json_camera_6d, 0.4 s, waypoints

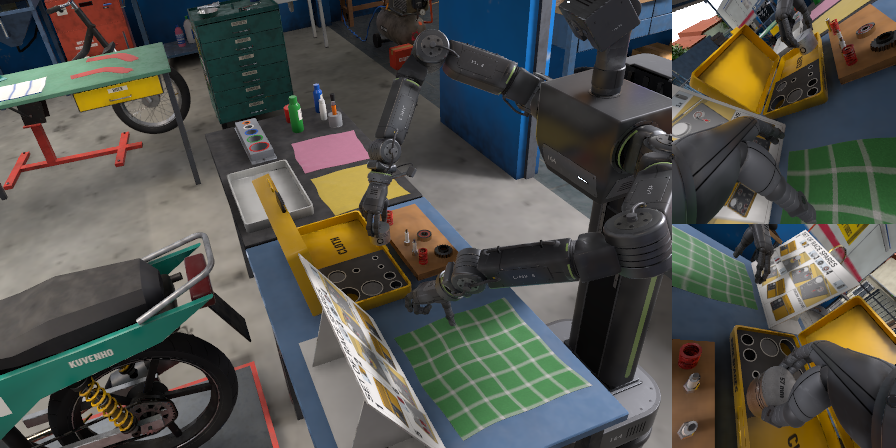R 117 8 1494, 12 81 57, -44 56 -70, 49, tips 13 10 105, 20 71 106, 5 71 105, -9 35 47, -18 35 43. L 213 201 1240, 12 81 58, 80 26 -54, 81, tips 13 11 103, 20 -89 104, 5 -89 105, -8 -34 56, -18 -33 51. Base. Camera 993, -12 -81 -57
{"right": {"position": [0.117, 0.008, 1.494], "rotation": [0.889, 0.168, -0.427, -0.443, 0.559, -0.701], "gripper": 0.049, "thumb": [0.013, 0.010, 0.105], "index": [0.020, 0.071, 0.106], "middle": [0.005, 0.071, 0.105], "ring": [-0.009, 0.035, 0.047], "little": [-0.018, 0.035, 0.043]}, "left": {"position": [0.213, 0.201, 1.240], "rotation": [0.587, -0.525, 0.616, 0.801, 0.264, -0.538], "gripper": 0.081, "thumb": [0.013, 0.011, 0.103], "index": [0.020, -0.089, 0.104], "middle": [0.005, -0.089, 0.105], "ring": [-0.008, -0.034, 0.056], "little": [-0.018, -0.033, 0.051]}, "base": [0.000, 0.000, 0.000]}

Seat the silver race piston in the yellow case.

{"right": {"position": [0.117, 0.007, 1.493], "rotation": [0.889, 0.168, -0.427, -0.442, 0.559, -0.701], "gripper": 0.034, "thumb": [0.015, 0.038, 0.098], "index": [0.019, 0.057, 0.104], "middle": [0.005, 0.056, 0.102], "ring": [-0.009, 0.035, 0.047], "little": [-0.018, 0.035, 0.043]}, "left": {"position": [0.219, 0.238, 1.266], "rotation": [0.587, -0.525, 0.616, 0.800, 0.264, -0.538], "gripper": 0.081, "thumb": [0.013, 0.010, 0.103], "index": [0.020, -0.089, 0.104], "middle": [0.005, -0.090, 0.105], "ring": [-0.008, -0.034, 0.056], "little": [-0.018, -0.033, 0.051]}, "base": [0.000, 0.000, 0.000]}
